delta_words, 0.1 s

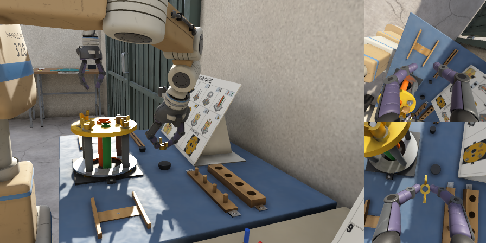R -45 256 772, -22 87 45, 89 -1 45, 17, tips 0 -17 145, 0 16 146. L -341 145 1121, 0 100 0, 59 0 81, 32, tips 0 25 146, 0 -24 147. Base. Camera 367, 1 24 97, 100 -3 0

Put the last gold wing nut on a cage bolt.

R left 23 up 37 away 44 ccw 7 close 15t500515494i500478490 L away 1 tipaway 0 open 1t500499500i500500500 B500500500
